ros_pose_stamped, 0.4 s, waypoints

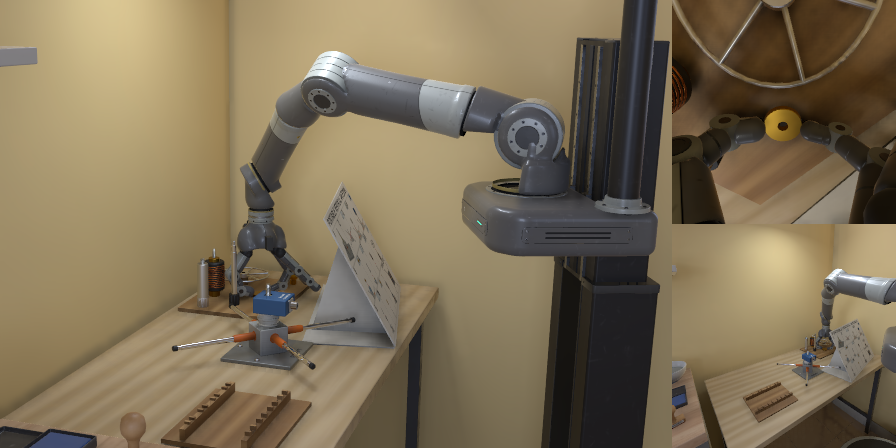R 546 -444 17, -1 0 -100, -95 -32 1, 34, tips 0 -30 158, 30 125 157, 0 26 160, -30 125 157. Base. Camera 546 1617 656, -8 -97 -22, -100 8 2
pose: {position: {x: 0.5456, y: -0.4436, z: 0.0168}, orientation: {x: 0.811, y: -0.585, z: -0.002, w: 0.002}}
gripper: {position: 0.0336}
thumb: {thumb_x: 0.0000, thumb_y: -0.0304, thumb_z: 0.1579}
index: {index_x: 0.0303, index_y: 0.1247, index_z: 0.1569}
middle: {middle_x: 0.0000, middle_y: 0.0265, middle_z: 0.1601}
ring: {ring_x: -0.0303, ring_y: 0.1250, ring_z: 0.1568}
base: {forward: 0.0000, left: 0.0000, turn_left: 0.000}

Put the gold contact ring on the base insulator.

pose: {position: {x: 0.5448, y: -0.4433, z: 0.0186}, orientation: {x: 0.811, y: -0.585, z: -0.002, w: 0.002}}
gripper: {position: 0.0172}
thumb: {thumb_x: 0.0000, thumb_y: -0.0288, thumb_z: 0.1571}
index: {index_x: 0.0303, index_y: 0.1197, index_z: 0.1619}
middle: {middle_x: 0.0000, middle_y: 0.0210, middle_z: 0.1583}
ring: {ring_x: -0.0303, ring_y: 0.1210, ring_z: 0.1608}
